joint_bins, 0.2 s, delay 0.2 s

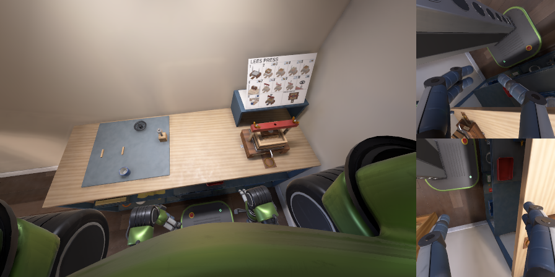R joints -6 -52 135 3 -108 7, 128 -213 903, 25 0 -97, 97 0 25, 126, tips 0 -75 146, 12 74 147, -12 74 147. L joints -2 -53 135 -1 -74 -130, 108 154 918, -32 -47 -82, 60 57 -56, 44, tips 0 31 146, 12 -30 147, -12 -30 147. Torso joints 737. Base. Head -9 60. Camera 94 -10 1726, 49 -7 -87, -15 -99 0

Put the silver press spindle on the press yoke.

128 128 128 128 128 128 255 128 128 128 128 128 128 128 128 128 128 128 128 128 128 128 88 128 128 128 128 128 128 128 128 128 128 128 171 128 128 128
